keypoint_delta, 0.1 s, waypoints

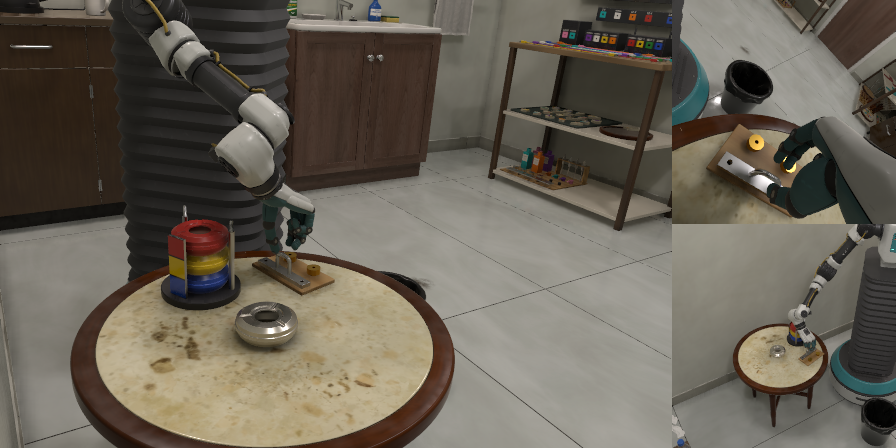R -67 452 992, 0 100 0, 72 0 70, 24, tips 15 27 125, 23 66 125, 6 66 125, -10 40 66, -22 39 60. Base. Camera 1030, 2 38 93, 100 -6 0

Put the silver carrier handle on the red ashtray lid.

R501513500497501497503501503t500500500i500501500m500500500r500500500l500500500 B500499500
